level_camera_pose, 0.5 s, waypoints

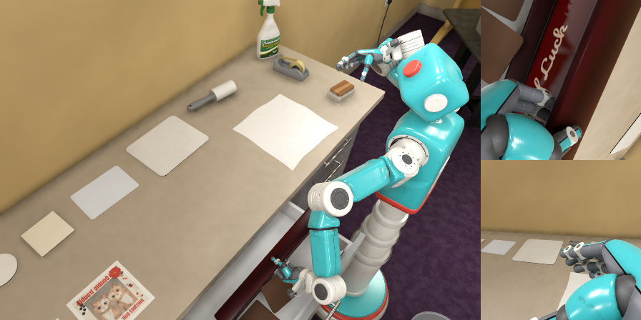R 296 579 800, -63 51 -58, -68 0 73, 63, tips 10 -8 81, 14 69 82, 3 70 83, -8 70 80, -19 69 68. L 87 872 403, -69 -12 72, 16 -99 -2, 3, tips 10 -26 80, 13 -40 82, 2 -37 82, -8 -35 80, -18 -35 72. Camera 947, 0 76 65, 100 0 0
R574645450437551442432500573063t500500500i500500500m500500500r500500500l500500500 L522718351431488572516401498003t500500500i500500500m500500500r500500500l500500500

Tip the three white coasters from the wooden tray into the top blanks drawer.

R574645450437551441432500573063 L521716351433499574507400505000t501472480i500518491m502519487r501505498l500501500
